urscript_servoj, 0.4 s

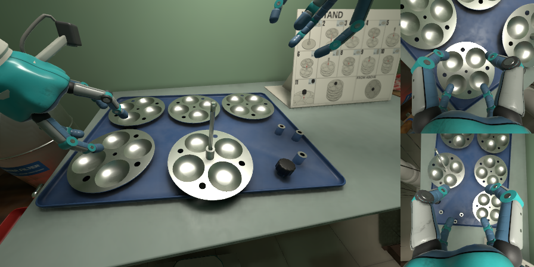R joints 61 71 -49 111 110 -70 91, 430 -208 232, 2 55 -84, 76 -56 -34, 84, tips 0 -49 124, 49 0 123, 0 49 123, -49 0 123. L joints 52 60 -64 134 -127 70 2, 378 160 103, 33 -31 -89, 6 -94 34, 85, tips 0 49 123, 49 0 123, 0 -49 123, -49 0 123. Torso joints 488. Base. Head -6 42. Camera 159 -9 258, 74 -8 -67, -10 -99 0
servoj([1.0572, 1.2423, -0.8554, 1.9435, 1.9185, -1.2240, 1.5892]) # right
rq_move(84) # right
set_thumb([0.000, -0.049, 0.124]) # right
set_index([0.049, 0.000, 0.123]) # right
set_middle([0.000, 0.049, 0.123]) # right
set_ring([-0.049, 0.000, 0.123]) # right
servoj([0.9106, 1.0508, -1.1125, 2.3426, -2.2112, 1.2142, 0.0348]) # left
rq_move(83) # left
set_thumb([0.000, 0.049, 0.123]) # left
set_index([0.049, 0.000, 0.123]) # left
set_middle([0.000, -0.049, 0.123]) # left
set_ring([-0.049, 0.000, 0.123]) # left
set_torso([0.488])
set_base([0.000, 0.000, 0.0000])
set_head([-0.1044, 0.7342])

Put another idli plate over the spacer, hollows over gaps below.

servoj([1.0177, 1.2570, -0.8277, 1.8462, 2.0058, -1.2377, 1.5264]) # right
set_thumb([0.000, -0.048, 0.123]) # right
set_middle([0.000, 0.050, 0.123]) # right
servoj([0.8818, 0.9624, -1.1579, 2.3306, -2.3119, 1.3606, 0.2184]) # left
rq_move(82) # left
set_middle([0.000, -0.050, 0.123]) # left
set_base([0.000, 0.000, 0.0006])
